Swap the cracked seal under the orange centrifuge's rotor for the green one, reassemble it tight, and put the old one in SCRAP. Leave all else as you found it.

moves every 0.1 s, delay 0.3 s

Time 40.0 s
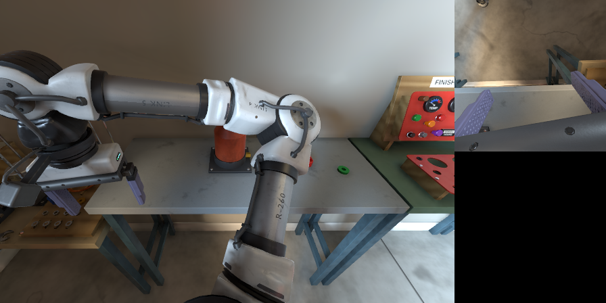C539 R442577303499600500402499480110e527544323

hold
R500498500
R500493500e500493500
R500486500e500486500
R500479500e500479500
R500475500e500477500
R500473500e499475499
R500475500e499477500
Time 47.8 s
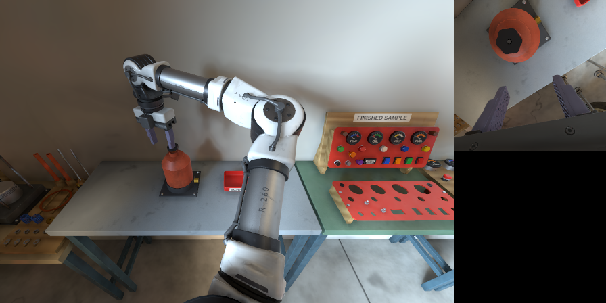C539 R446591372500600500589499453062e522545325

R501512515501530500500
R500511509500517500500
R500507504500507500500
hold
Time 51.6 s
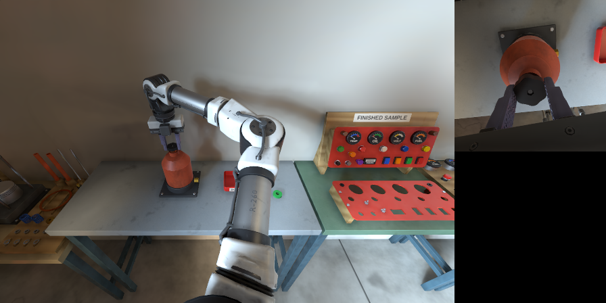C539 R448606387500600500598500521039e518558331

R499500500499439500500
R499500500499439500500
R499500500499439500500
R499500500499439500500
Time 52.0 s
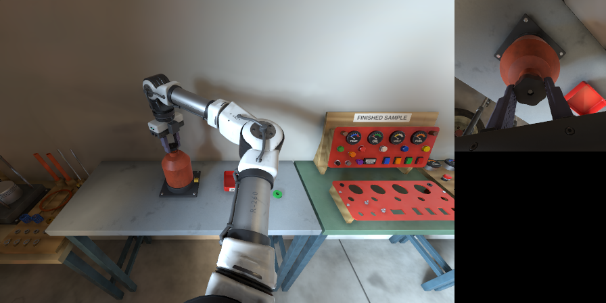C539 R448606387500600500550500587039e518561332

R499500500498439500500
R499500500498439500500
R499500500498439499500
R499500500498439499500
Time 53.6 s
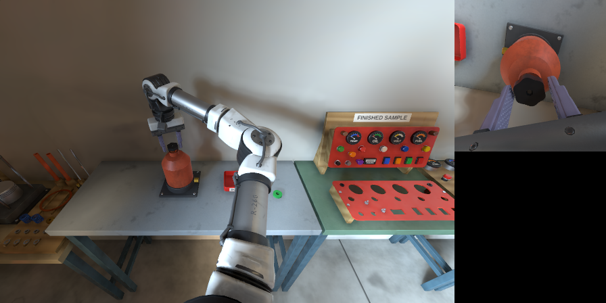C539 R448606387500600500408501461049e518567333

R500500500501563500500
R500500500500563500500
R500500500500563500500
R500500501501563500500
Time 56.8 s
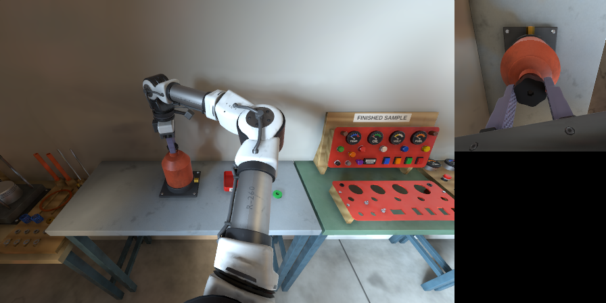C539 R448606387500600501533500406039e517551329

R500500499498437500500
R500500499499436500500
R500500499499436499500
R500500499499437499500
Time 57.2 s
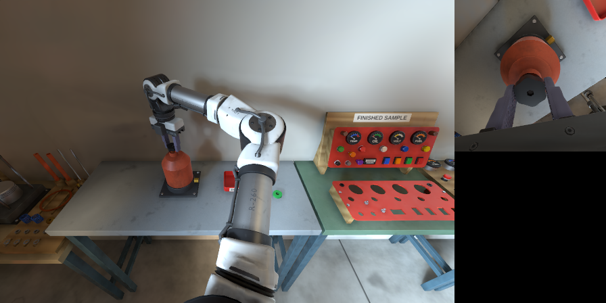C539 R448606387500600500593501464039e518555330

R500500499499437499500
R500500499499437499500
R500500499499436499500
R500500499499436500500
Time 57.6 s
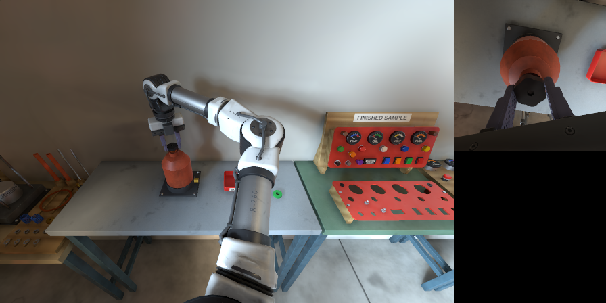C539 R448606387500600500588500548039e518559331

R500500500499436500500
R500500500499437500500
R500500500499437500500
R500500500499437500500
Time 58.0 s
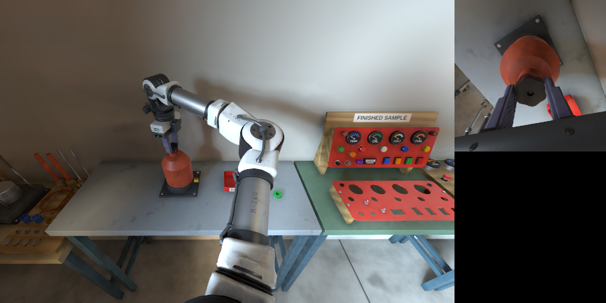C539 R448606387500600500519500598039e518561332

R500500500498437499500
R500500500498437499500
R500500500498436499500
R500500500499436499500
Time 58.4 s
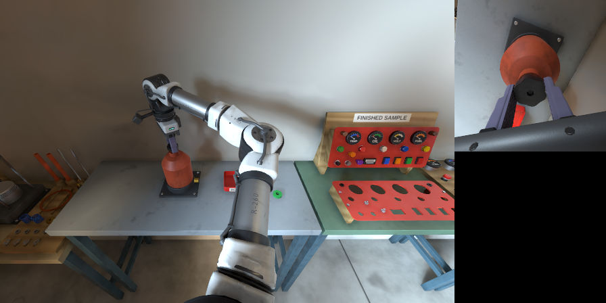C539 R448606387500600501437499578039e518564332

R500500500499437499500
R500500500499441499510
R499500500499461499500
R499500500500483499500
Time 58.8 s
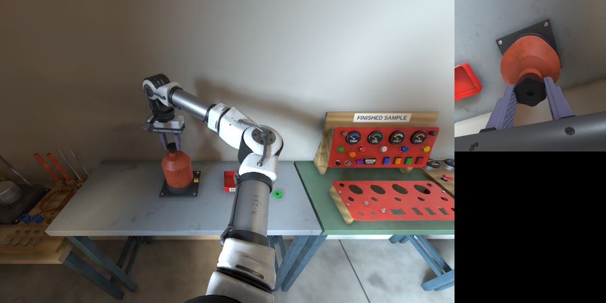C539 R448606387500600501400500501039e518566333

hold
hold
hold
R501500500500524500500
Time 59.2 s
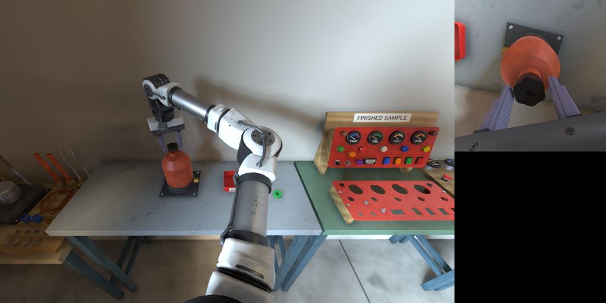C539 R448606387500600501410500457049e518566333

R500500500500549500500
R500500500500563500500e499499500
R500500500500563500500
R501500500501563500500
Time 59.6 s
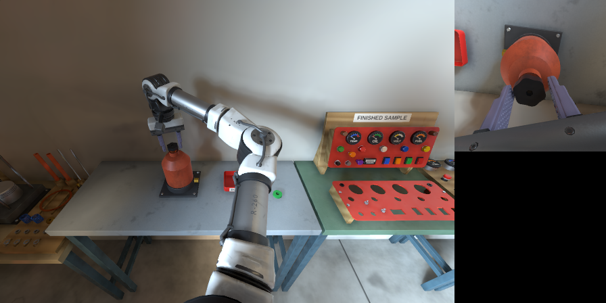C539 R448606387500600501403500476049e518566333

R500499500501563500500
R500499500501563500500
R500500500500563500500
R500501500500563500500
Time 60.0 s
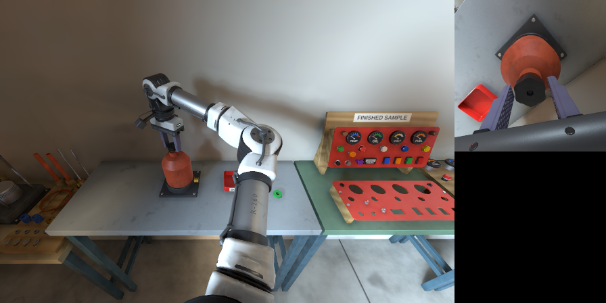C539 R448606387500600500419500559049e518565333

R500500500501563500500
R500499500501564500500
R500500500501564500500
R500500501500563500500
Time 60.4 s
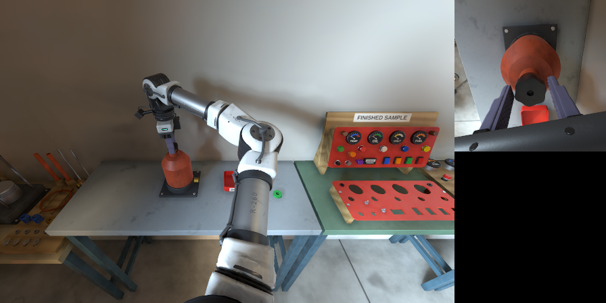C539 R448606387500600500493500600049e518563332

R500500500500563500500
R501500500500563499500
R501500500501563499500e500495499
R500500500501563500500
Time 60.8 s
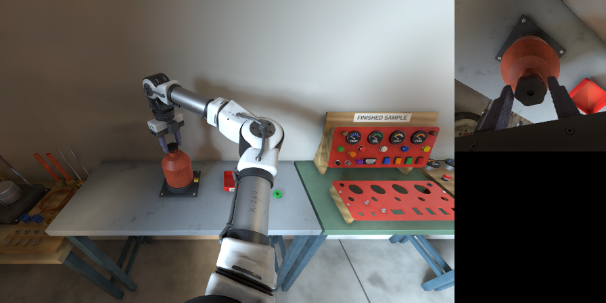C539 R448606387500600500572500570049e518560331

R500500500501563500500
R500500500501564500500
R500500500501564500500
R500500500500563500500
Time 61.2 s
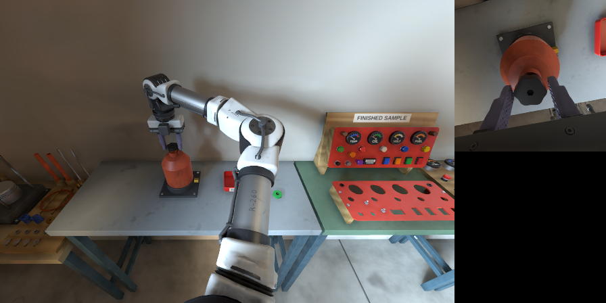C539 R448606387500600500599500490049e518558331

R500500500500563500500
R500500500500563500500
R500500500501559500479
R500500500500539500500
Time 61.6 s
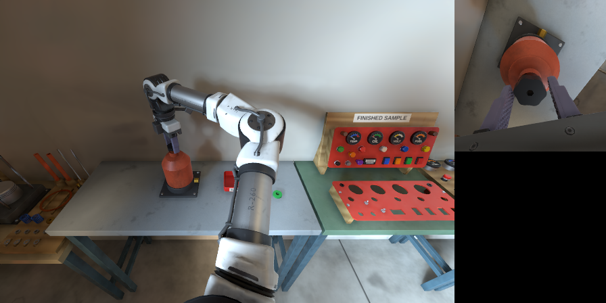C539 R448606387500600500556500417049e518554330

R500500500500517500500
R500500500
hold
hold
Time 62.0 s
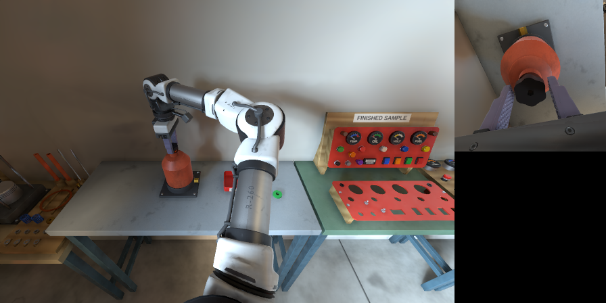C539 R448606387500600500493500400043e517550329

R500500500500496500500
R500500500500475500500
R500500500500453500500
R500500500500440500500
R500500500499437500500
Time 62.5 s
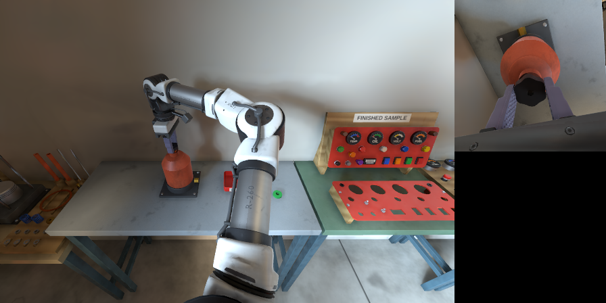C539 R448606387500600500493500400039e517550329

R500500500499437500500
R500500500499437500500
R500500500499437500500
R500500500499436500500
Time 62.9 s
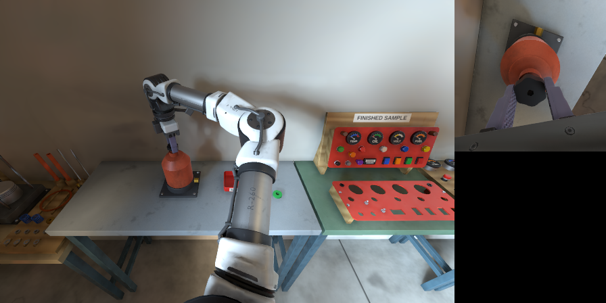C539 R448606387500600500561500421039e518554330

R500500500499436500500
R500500500499437499500
R500500500499437499500
R500500500499437500500
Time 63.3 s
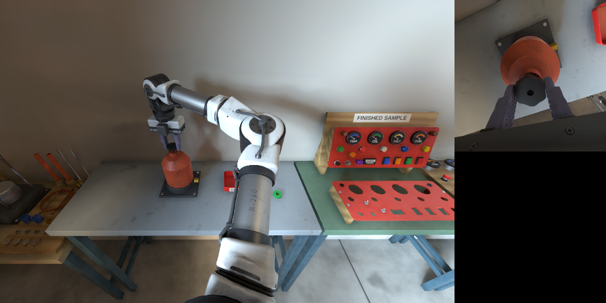C539 R448606387500600500600500496039e518557331

R500500500499436500500
R500500500499436500500
R500499500499437500500
R500499500499437500500
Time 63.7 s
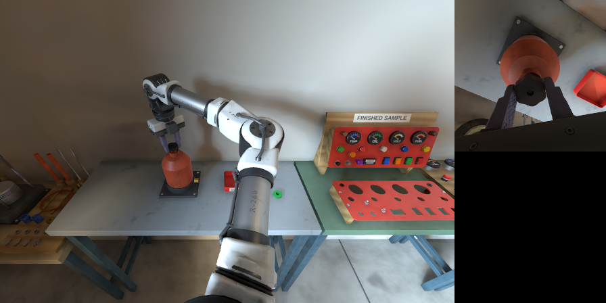C539 R448606387500600500567500574039e518560332

R500499500499437500500
R500499500499436500500
R500499500498436500500
R500499500498437499500
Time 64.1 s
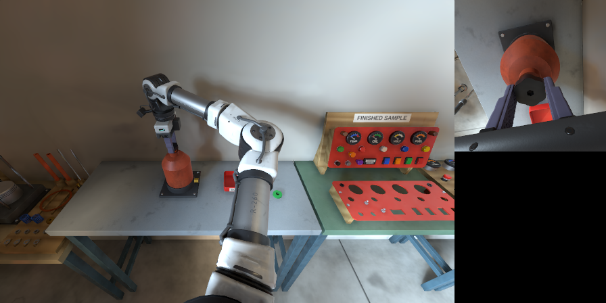C539 R448606387500600501487499599039e518562332

R500499500499437499500
R500499500499437499500
R500499500499436499500
R500500500499440499510
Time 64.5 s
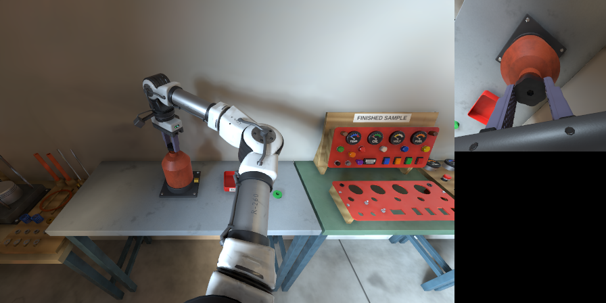C539 R448606387500600501415499553039e518565333

R500500500499461499500
R500500500499484499500
hold
R499500500500504499500
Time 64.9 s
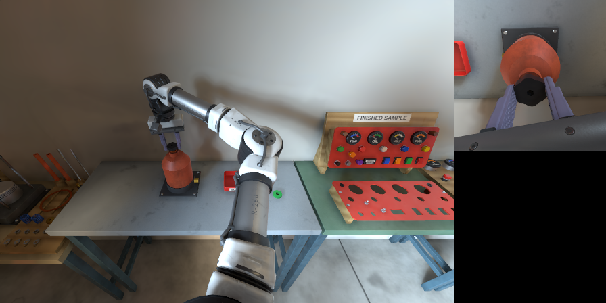C539 R448606387500600501404500471039e518566333

R499500500500524500500e499493499
R500500500501547500500e501487497
R501500500501560500500
R501500499501563500500
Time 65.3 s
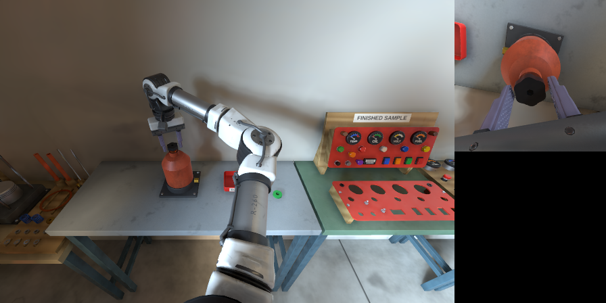C539 R448606387500600500409500459049e518566333

R500500500500563500500
R500500500500563500500
R500500500501563500500
R500499500501563500500
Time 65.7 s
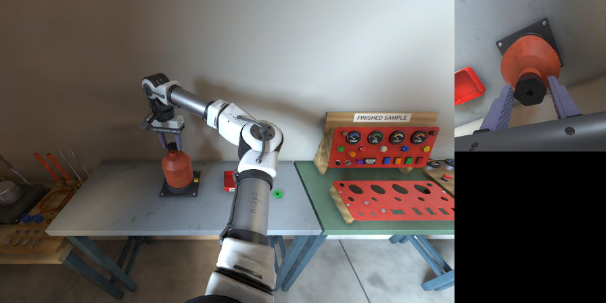C539 R448605387500600501404500530049e518562332

R500500500501564500500
R500500500500564500500
R500500500500563500500
R501500500501563500500e500495499
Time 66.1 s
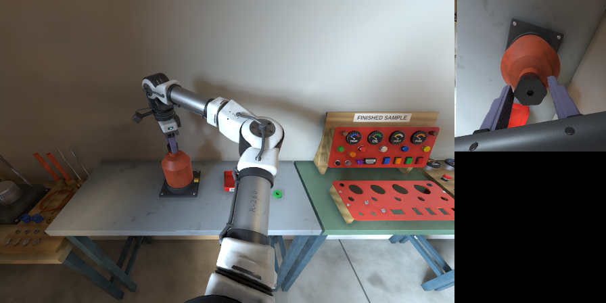C539 R448605387500600500461500592049e518559331

R500500500501563500500
R500500500501563500500
R500500500500563500500
R500500500500563499500
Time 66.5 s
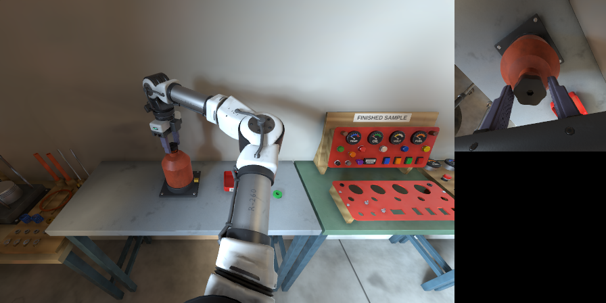C539 R448605387500600500546500589049e518556331

R500500500500564500500
R500499500501564500500
R501500500501563500500
R500499500501563499500e499495498
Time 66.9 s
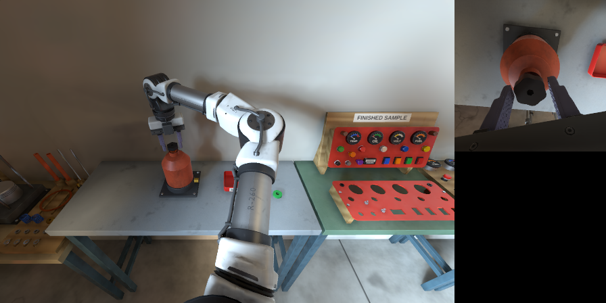C539 R448606387500600499597500522049e517553330

R500500500500563499500e499502501
R499500500500563500500e501506502
R500501500501563500500
R500500500501559500479
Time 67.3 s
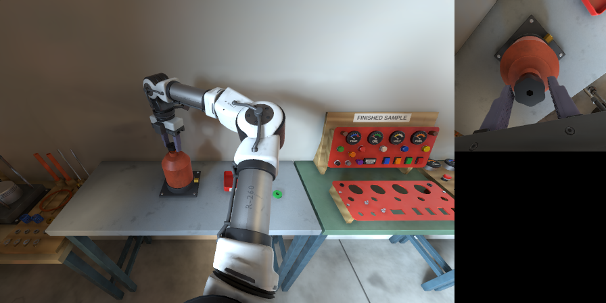C539 R448605387500600500580500439049e517550328

R500499500500539500500
R500500500500517500500
hold
hold
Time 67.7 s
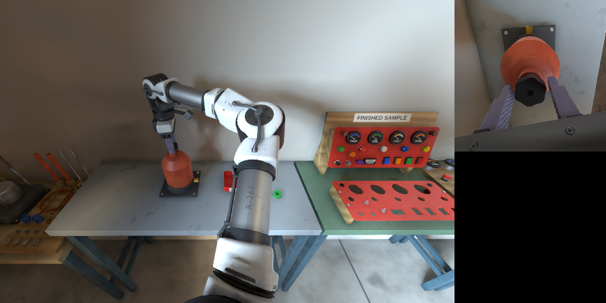C539 R448606387500600500507500400049e517549328

hold
hold
hold
R500500500500476500500
